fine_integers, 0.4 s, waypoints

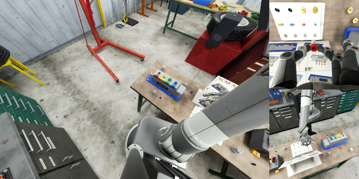R 424 -312 174, 2 2 -100, 41 91 2, 21, tips 0 -24 175, 30 95 177, 0 21 177, -30 94 177. Base. Camera 2 179 820, 46 17 -87, 35 -94 0
42355,-31177,17366,6489,30617,354,2118,0,-2398,17503,3034,9482,17653,0,2050,17699,-3034,9402,17650,0,0,0

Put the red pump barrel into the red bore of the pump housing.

48073,-17312,20830,6488,30650,448,698,0,-1418,17192,3034,9470,17661,0,533,17154,-3034,9414,17641,5,0,3
